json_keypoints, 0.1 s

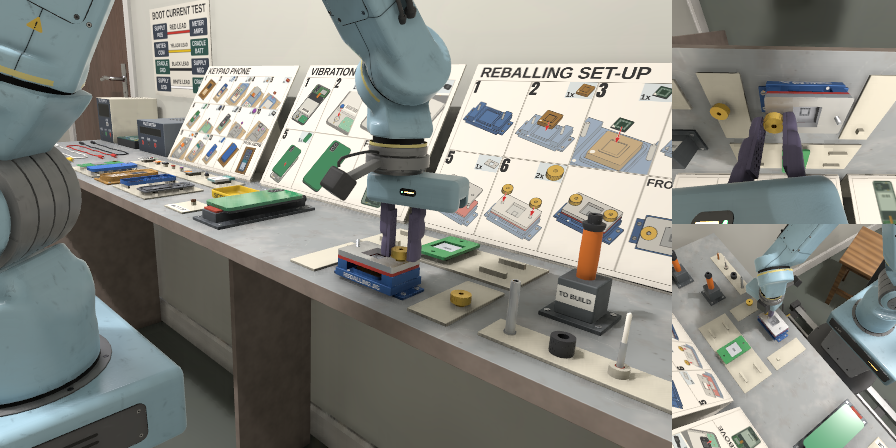R 407 -188 53, 0 0 -100, -23 97 0, 20. Camera -29 -548 237, 66 70 -27, 73 -69 2
{"arm": {"points": [407.1, -187.7, 173.2, 411.7, -207.6, 53.2, 402.3, -168.2, 53.2]}}

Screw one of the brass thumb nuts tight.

{"arm": {"points": [413.3, -188.0, 173.2, 411.3, -198.5, 53.3, 416.4, -179.2, 53.2]}}
